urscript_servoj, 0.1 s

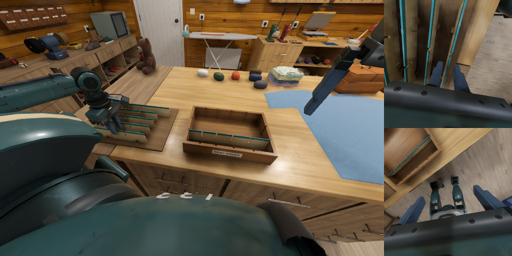R joints 128 32 -90 105 -53 100 -104, 350 -97 330, 0 0 -100, 0 -100 0, 110. L joints 87 113 -92 121 89 -86 -60, 246 499 77, 0 0 -100, -93 -37 0, 24. Torso joints 408. Base. Head 32 46. Camera 98 42 457, 59 36 -72, 52 -85 0
servoj([2.2389, 0.5628, -1.5766, 1.8327, -0.9268, 1.7493, -1.8121]) # right
rq_move(0) # right
servoj([1.5247, 1.9726, -1.6036, 2.1154, 1.5493, -1.4975, -1.0527]) # left
rq_move(199) # left
set_torso([0.408])
set_base([0.000, 0.000, 0.0000])
set_head([0.5510, 0.8006])

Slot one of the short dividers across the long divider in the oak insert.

servoj([1.4996, 1.9618, -1.6499, 2.1077, 1.5225, -1.4333, -1.0481]) # left
rq_move(213) # left
set_base([0.000, 0.000, 0.0004])
